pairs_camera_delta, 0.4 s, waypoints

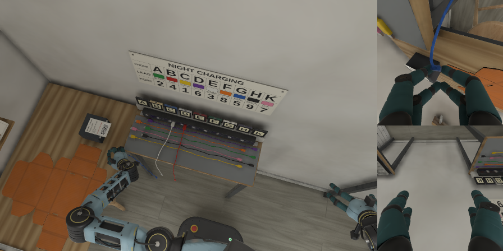R 555 243 970, 16 -24 96, -96 -26 9, 112, tips 19 -66 131, 19 66 131, -19 66 131, -19 -66 131. L -370 136 1383, -54 -29 79, -30 94 14, 10, tips 19 8 128, 19 -18 132, -19 -4 130, -19 7 130. Base. Camera 2227, 0 -33 -94

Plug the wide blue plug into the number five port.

R: position x=+0 y=+0 z=+0 thumb thumb_x=+0 thumb_y=+0 thumb_z=+0 index index_x=+0 index_y=+0 index_z=+0 middle middle_x=+0 middle_y=+0 middle_z=+0 ring ring_x=+0 ring_y=+0 ring_z=+0 | L: position x=-12 y=+0 z=+11 rotation rx=+3.0 ry=-1.4 rz=-4.3 grip=-10 thumb thumb_x=+0 thumb_y=-10 thumb_z=-5 index index_x=-3 index_y=+16 index_z=-6 middle middle_x=+0 middle_y=+14 middle_z=-7 ring ring_x=+0 ring_y=-13 ring_z=-7 | base forward=+0 left=+0 turn_left=+0.0
